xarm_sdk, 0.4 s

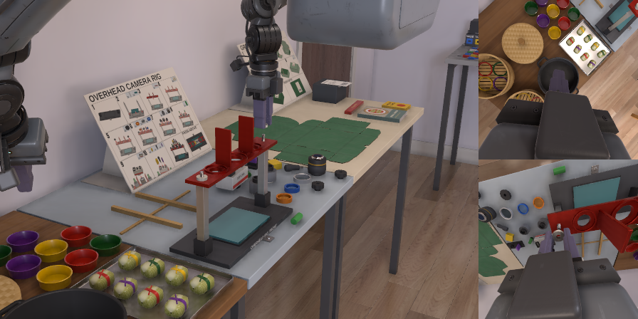R 344 -306 1020, 0 0 -100, 0 100 0, 23. L 376 420 1118, 33 -46 -83, -81 -59 0, 0. Base. Camera -333 1011 1480, 46 -81 -35, -87 -49 0
right.set_servo_cartesian([344.4, -305.7, 1020.2, -179.9, -0.1, -180.0])
right.set_gripper_position(206)
left.set_servo_cartesian([375.6, 420.5, 1117.7, 179.9, -34.3, -54.2])
left.set_gripper_position(0)
base.move(0.0, 0.0, 0.0)

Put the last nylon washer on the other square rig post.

right.set_servo_cartesian([342.4, -304.2, 1002.4, -179.9, -0.1, -180.0])
right.set_gripper_position(162)
left.set_servo_cartesian([375.7, 420.7, 1117.8, 179.9, -34.3, -54.2])
left.set_gripper_position(3)
base.move(0.1, 0.0, 0.0)
